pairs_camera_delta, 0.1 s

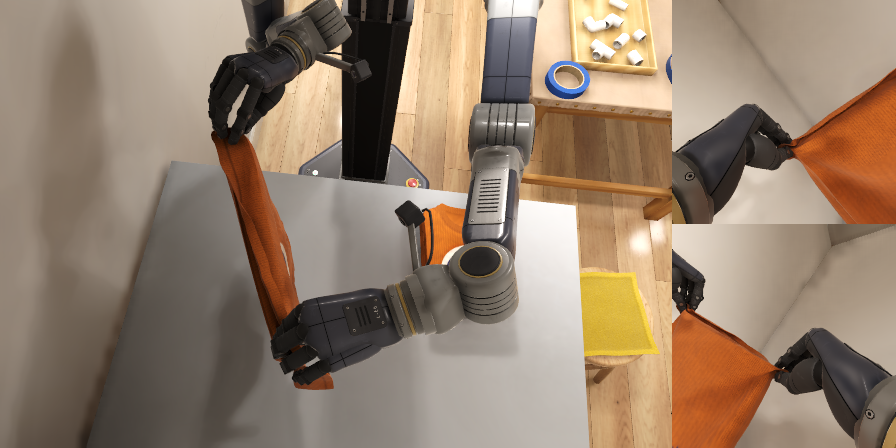R -143 -127 694, -51 85 16, -28 1 -96, 0, tips 13 37 125, 21 51 126, 2 52 126, -12 48 122, -28 49 109. L -59 138 582, -63 46 62, 72 6 69, 0, tips 14 -38 124, 21 -50 125, 5 -49 125, -13 -47 121, -28 -49 109. Base. Camera 1890, -1 -39 -92

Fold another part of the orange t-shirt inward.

R: position x=+0 y=+0 z=+0 grip=+1 thumb thumb_x=+8 thumb_y=+47 thumb_z=-28 index index_x=-4 index_y=-27 index_z=-14 middle middle_x=+3 middle_y=-15 middle_z=-8 ring ring_x=+0 ring_y=-1 ring_z=+0 little little_x=+0 little_y=+0 little_z=+0 | L: position x=+0 y=+1 z=+0 thumb thumb_x=+8 thumb_y=-44 thumb_z=-27 index index_x=-4 index_y=+26 index_z=-14 middle middle_x=+0 middle_y=+12 middle_z=-7 ring ring_x=+0 ring_y=+0 ring_z=+0 little little_x=+0 little_y=+0 little_z=+0 | base forward=+0 left=+0 turn_left=+0.0
